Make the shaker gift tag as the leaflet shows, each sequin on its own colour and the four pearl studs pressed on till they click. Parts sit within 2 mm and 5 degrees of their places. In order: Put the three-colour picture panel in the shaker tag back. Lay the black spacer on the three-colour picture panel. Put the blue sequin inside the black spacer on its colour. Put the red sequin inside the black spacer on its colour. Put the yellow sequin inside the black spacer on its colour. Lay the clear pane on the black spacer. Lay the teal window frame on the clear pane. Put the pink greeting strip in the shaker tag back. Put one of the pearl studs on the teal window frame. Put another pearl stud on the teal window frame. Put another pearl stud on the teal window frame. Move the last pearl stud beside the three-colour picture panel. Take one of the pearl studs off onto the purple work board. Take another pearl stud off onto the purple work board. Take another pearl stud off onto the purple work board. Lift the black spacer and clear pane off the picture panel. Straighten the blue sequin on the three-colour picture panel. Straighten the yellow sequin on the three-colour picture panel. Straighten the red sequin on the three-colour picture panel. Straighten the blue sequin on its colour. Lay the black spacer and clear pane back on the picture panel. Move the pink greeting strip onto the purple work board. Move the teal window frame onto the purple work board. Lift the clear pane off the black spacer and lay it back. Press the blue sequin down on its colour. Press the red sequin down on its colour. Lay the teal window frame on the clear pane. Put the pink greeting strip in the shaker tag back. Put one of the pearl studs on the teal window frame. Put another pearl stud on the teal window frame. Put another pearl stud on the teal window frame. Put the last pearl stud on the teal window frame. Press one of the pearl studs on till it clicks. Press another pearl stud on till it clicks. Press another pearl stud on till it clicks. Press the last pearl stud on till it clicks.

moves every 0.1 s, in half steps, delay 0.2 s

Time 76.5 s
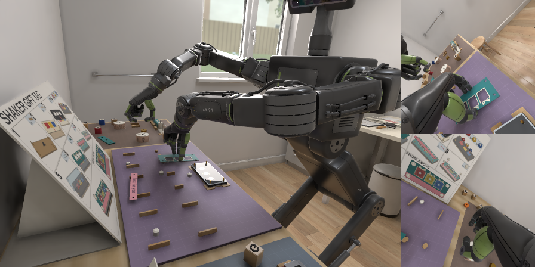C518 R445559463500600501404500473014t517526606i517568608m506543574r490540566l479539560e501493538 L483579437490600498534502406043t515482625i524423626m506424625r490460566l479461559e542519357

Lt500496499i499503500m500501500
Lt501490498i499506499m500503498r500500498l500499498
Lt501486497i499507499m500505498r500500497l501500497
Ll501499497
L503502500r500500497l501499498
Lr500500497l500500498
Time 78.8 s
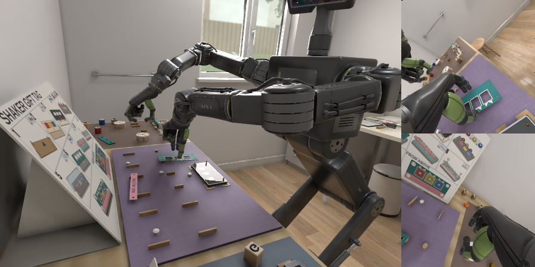C518 R445559463500600501404500473014t517526606i517568608m506543574r490540566l479539560e501493538 L482576438491600499532502405050t515486624i524421626m506421626r490460566l479461559e541519358

L504512501
L503514500
L503510500
L503506500
L503504500
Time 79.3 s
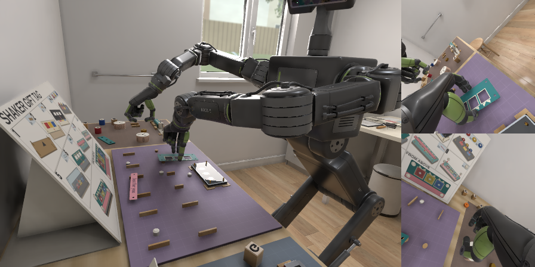C518 R445559463500600501404500473014t517526606i517568608m506543574r490540566l479539560e501493538 L482579438490600499530502405050t515486624i524421626m506421626r490460566l479461559e541520359

hold
Lt500495500i500505500m500505500
hold
Li500505500m500505500
Lt500495500i500506500m500506500
Li500506500m500501500
Lt500495500
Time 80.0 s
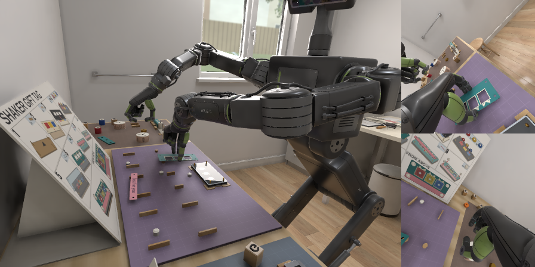C518 R445559463500600501404500473014t517526606i517568608m506543574r490540566l479539560e501493538 L482579439490599499530502405047t515485624i524424626m506423626r490460566l479461559e541521359

Li500503499m500504498
Lt501491499i499505499m500506498r500500497l500500498
Lt501486497i499508498m500509497
Lr500500497l501500497
Lr500500497
Lr500500497l501499498
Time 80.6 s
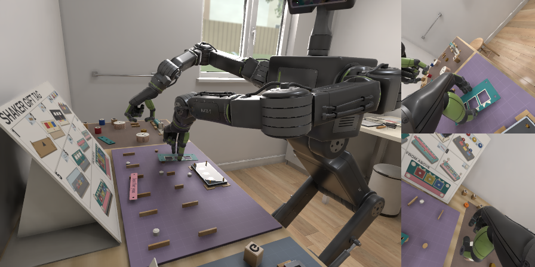C518 R445559463500600501404500473014t517526606i517568608m506543574r490540566l479539560e501493538 L482579439490599499530502405043t514483624i524426626m507424626r490460564l479461558e541521359

Lr500500497l500500498
hold
Lr500500497l500500498
hold
L503502494
L503500494r500499498l500499498
L504498496
L503494497
L503490497r499498499l500499499
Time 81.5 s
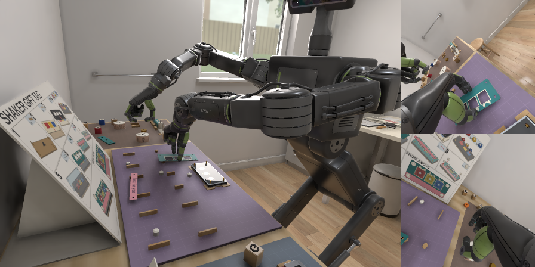C518 R445559463500600501404500473014t517526606i517568608m506543574r490540566l479539560e501493538 L482579439490599499530502405043t514483624i524426625m507424625r490460558l479460553e541521359

L503482500e496488504
L503476500e499478499
L504472499500502500500e499480499
L508474491499512499500e503498497
L515474482499524499500e504504493
